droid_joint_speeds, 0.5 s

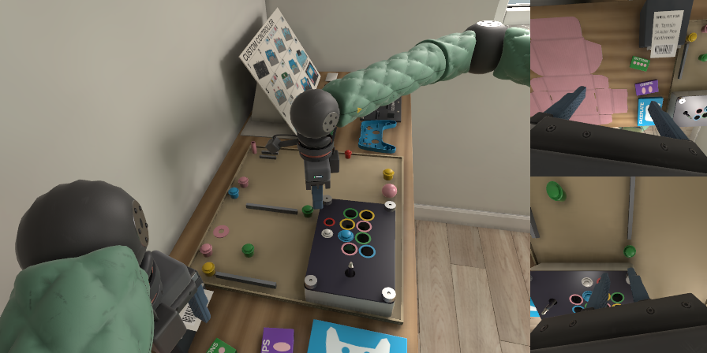R joints 86 32 -84 102 -93 94 39, 770 -47 893, 0 0 -100, 50 -87 0, 32. L joints 106 62 -93 105 100 -98 43, 741 394 1043, 0 0 -100, 0 -100 0, 110. Torso joints 551. Base. Camera 514 461 1447, 46 -61 -65, -84 -52 -11

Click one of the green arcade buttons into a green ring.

[-0.05, 0.00, -0.04, -0.13, -0.06, -0.07, -0.13, 0.71, 0.00, 0.00, 0.00, 0.00, 0.00, 0.00, 0.00, 0.00, 0.000, 0.000, 0.000, 0.000]
